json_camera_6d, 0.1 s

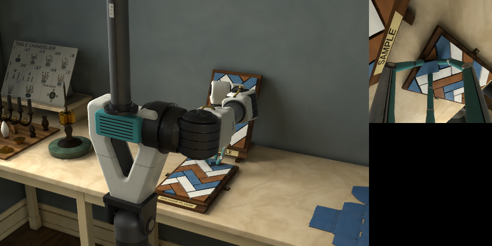R 119 154 1924, -8 98 19, -40 14 -91, 39, tips 0 -26 198, 24 13 199, -21 12 199. Base. Camera 916, 0 -92 -38
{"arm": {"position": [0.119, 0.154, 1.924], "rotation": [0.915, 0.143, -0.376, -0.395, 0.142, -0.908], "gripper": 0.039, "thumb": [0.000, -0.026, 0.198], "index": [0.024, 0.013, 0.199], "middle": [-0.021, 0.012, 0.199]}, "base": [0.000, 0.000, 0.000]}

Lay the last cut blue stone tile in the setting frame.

{"arm": {"position": [0.119, 0.157, 1.925], "rotation": [0.913, 0.146, -0.382, -0.401, 0.140, -0.905], "gripper": 0.024, "thumb": [0.000, -0.014, 0.195], "index": [0.009, 0.001, 0.194], "middle": [-0.009, 0.002, 0.195]}, "base": [0.000, 0.000, 0.000]}
